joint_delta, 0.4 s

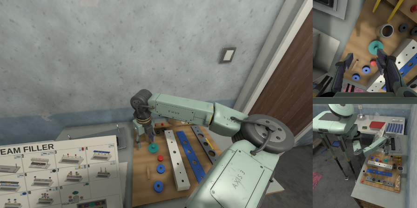R joints 67 105 -79 126 -72 90 31, 603 -12 897, 1 0 -100, 48 -88 0, 64. Torso joints 611. Base. Head -9 34. Camera 244 -13 1360, 82 -12 -55, -15 -99 0

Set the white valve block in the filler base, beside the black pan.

R659500515514511510551500 B500500500
